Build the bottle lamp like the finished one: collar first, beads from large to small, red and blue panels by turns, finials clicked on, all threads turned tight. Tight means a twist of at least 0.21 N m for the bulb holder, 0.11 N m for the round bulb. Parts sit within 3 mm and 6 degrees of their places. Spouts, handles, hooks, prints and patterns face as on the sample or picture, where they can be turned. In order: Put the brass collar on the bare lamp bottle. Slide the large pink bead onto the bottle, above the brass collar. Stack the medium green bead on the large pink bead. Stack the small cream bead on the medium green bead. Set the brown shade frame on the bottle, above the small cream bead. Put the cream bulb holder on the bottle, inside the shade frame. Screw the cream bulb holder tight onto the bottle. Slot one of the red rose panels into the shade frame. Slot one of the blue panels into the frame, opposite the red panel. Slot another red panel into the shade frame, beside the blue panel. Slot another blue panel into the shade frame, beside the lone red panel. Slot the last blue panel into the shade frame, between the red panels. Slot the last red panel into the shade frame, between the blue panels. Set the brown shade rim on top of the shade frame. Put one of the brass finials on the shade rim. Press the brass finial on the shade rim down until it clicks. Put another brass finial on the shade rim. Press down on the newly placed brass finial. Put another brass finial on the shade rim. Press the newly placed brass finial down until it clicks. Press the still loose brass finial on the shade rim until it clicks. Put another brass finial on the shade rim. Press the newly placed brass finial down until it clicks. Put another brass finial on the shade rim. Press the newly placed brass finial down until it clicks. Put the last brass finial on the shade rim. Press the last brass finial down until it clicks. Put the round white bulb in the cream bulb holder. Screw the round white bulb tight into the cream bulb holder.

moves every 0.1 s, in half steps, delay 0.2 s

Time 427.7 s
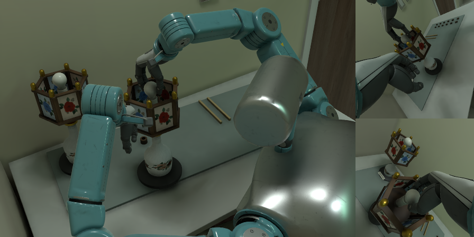C537 R476646480501600498441502581031t508524623i525570626m506570625e550614499 L464653431500600500498500400023t515473624i524434625m506434625e455652353

R497498497500534503500
R497496497500516503500t513516496m500495498
R497496497500506500500
hold
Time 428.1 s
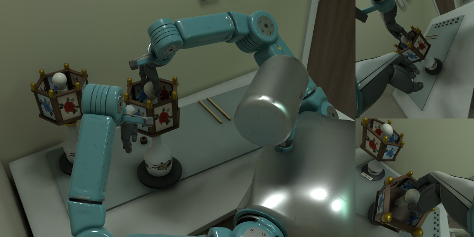C537 R476646480500600498463502593029t509524623i524569625m506568625e547613493 L464653431500600500498500400023t515473624i524434625m506434625e455652353

Rt514516496
hold
Rt515516496i498490497
hold
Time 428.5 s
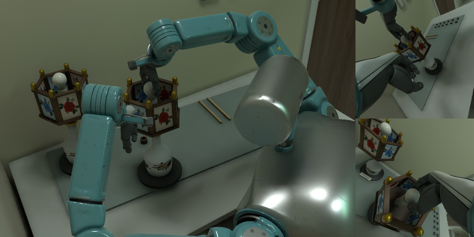C537 R476646480501600499464502593029t511525623i524570626m506568624e547613492 L464653431500600500498500400023t515473624i524434625m506434625e455652353

hold
Rm500498499
Rt504517496m500501500
Rt502517496m500499500
